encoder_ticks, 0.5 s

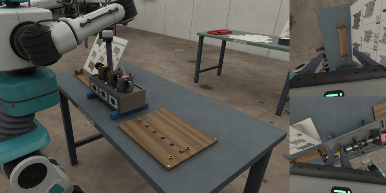R joints 107 3 -101 74 -71 85 -72, 475 32 179, 0 0 -100, -64 -77 0, 19. L joints 105 62 -90 102 -80 101 -57, 443 324 215, 0 0 -100, 99 -15 0, 128. Torso joints 359. Base. Camera -178 -865 504, 65 63 -43, 70 -71 1
3262,2085,898,2893,1237,3020,1234,19,3241,2750,1021,3212,1134,3195,1396,128,359,0,0,2048

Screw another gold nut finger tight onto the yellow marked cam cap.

3249,2088,916,2896,1219,3029,1056,8,3241,2750,1021,3212,1134,3195,1396,128,359,0,0,2048
